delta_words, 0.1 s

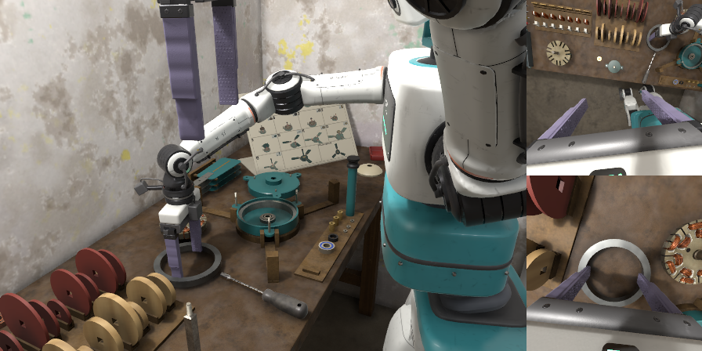R -199 604 853, 1 100 0, 22 0 98, 111. L -63 134 487, 0 100 0, 20 0 98, 128. Base. Camera 626, -1 41 91, 100 3 0

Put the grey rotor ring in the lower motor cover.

R right 2 up 43 away 2 tipaway 0 open 17 L right 1 up 1 tipaway 0 B500500500
